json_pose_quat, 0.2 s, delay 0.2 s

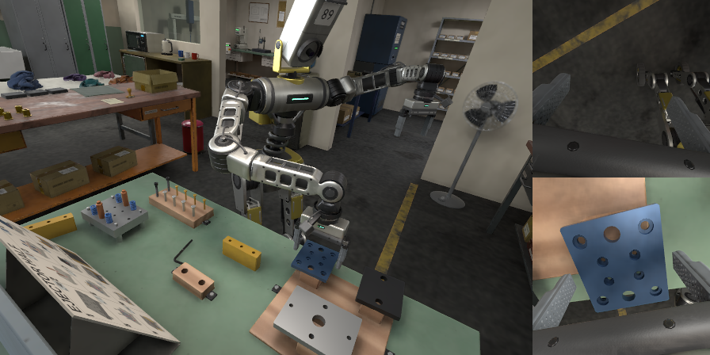R 534 -211 70, 0 0 -100, -87 -49 -1, 110. L 365 340 293, 0 0 -100, -26 -97 0, 110. Base. Camera 916 -656 590, -73 49 -47, 52 85 9
{"right": {"position": [0.534, -0.211, 0.070], "rotation": [0.003, -0.862, 0.507, -0.001], "gripper": 0.110}, "left": {"position": [0.365, 0.340, 0.293], "rotation": [0.001, -0.991, 0.131, 0.001], "gripper": 0.110}, "base": [0.000, 0.000, 0.000]}

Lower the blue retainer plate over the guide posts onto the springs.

{"right": {"position": [0.533, -0.210, 0.054]}}
